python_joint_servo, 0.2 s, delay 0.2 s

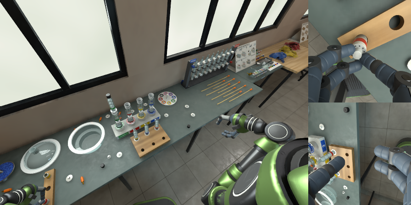R joints 59 4 134 67 -104 136, 391 -431 1108, 37 17 -91, -83 -38 -41, 41, tips 0 -29 145, 12 28 147, -12 28 147. L joints 66 1 98 36 -95 99, 289 562 846, -7 3 -100, 94 -33 -8, 0, tips 0 9 145, 12 -14 147, -12 -3 144. Torso joints 686. Base. Camera 110 -14 1691, 66 -12 -74, -18 -98 0
right.servo_j([1.026, 0.067, 2.331, 1.177, -1.821, 2.374])
right.gripper.move(0.041)
right.move_thumb(0.000, -0.029, 0.145)
right.move_index(0.012, 0.028, 0.147)
right.move_middle(-0.012, 0.028, 0.147)
left.servo_j([1.158, 0.024, 1.714, 0.624, -1.659, 1.723])
left.gripper.move(0.000)
left.move_thumb(0.000, 0.009, 0.145)
left.move_index(0.012, -0.014, 0.147)
left.move_middle(-0.012, -0.003, 0.144)
torso.move(0.686)
base.move(0.000, 0.000, 0.000)

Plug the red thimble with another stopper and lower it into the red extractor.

right.servo_j([1.025, 0.067, 2.330, 1.176, -1.820, 2.373])
right.move_thumb(0.000, -0.030, 0.145)
right.move_index(0.012, 0.029, 0.147)
left.servo_j([1.047, 0.035, 1.959, 0.627, -1.845, 1.913])
left.move_thumb(0.000, 0.006, 0.144)
left.move_index(0.012, -0.008, 0.145)
left.move_middle(-0.012, -0.005, 0.145)
